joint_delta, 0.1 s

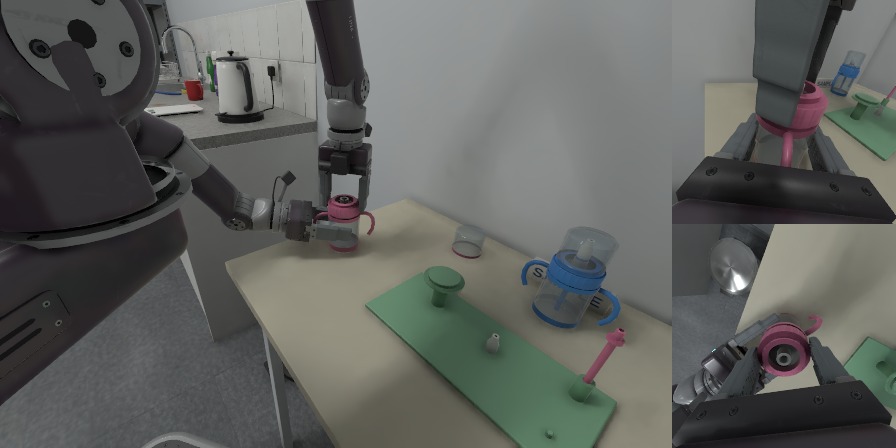R joints 13 41 24 88 1 27 168, 472 -281 110, 1 0 -100, -3 -100 -1, 68. L joints -38 79 54 15 -41 -53 -159, 471 -281 54, 33 -93 -17, -94 -33 0, 66. Torso joints 760. Base. Camera -95 -421 399, 83 23 -51, 27 -96 0

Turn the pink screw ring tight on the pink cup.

R497500500500485501517512 L500498501501501501500494 B500500500
